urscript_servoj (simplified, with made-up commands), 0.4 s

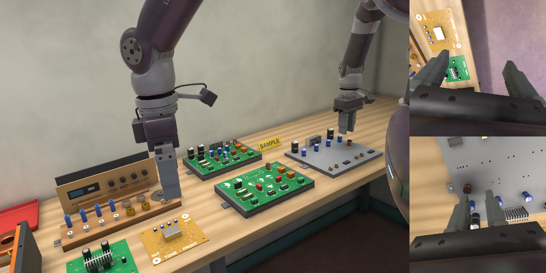R joints 65 31 48 72 1 29 -31, 235 -552 70, 1 1 -100, 57 82 1, 28. L joints -1 37 -4 100 0 46 37, 493 177 236, 0 0 -100, -59 81 0, 94. Torso joints 754. Base. Camera 205 538 482, 47 -81 -36, -88 -46 -11
right: servoj([1.1284, 0.5395, 0.8455, 1.2580, 0.0217, 0.5050, -0.5428])
right: rq_move(178)
left: servoj([-0.0219, 0.6531, -0.0616, 1.7452, 0.0044, 0.8069, 0.6455])
left: rq_move(0)
set_torso([0.754])
set_base([0.000, 0.000, 0.0000])

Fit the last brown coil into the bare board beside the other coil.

right: servoj([1.1713, 0.6998, 0.8364, 1.1515, 0.0035, 0.4559, -0.5692])
left: servoj([-0.0211, 0.6540, -0.0614, 1.7448, 0.0039, 0.8064, 0.6451])
set_base([0.000, 0.000, 0.0001])
